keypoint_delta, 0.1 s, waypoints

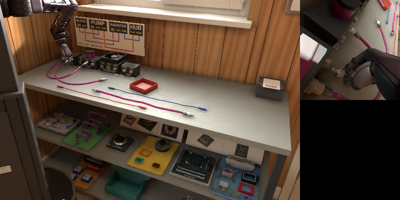R -507 553 1489, -31 94 13, 78 33 -53, 7, tips 10 27 104, 21 45 106, 6 48 106, -8 35 47, -18 35 43. Base. Camera 592, 1 48 88, 100 -2 0

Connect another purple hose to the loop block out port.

R504499502504502497491497501t509541476i494478488m498477486r500499501l500500500 B500501500
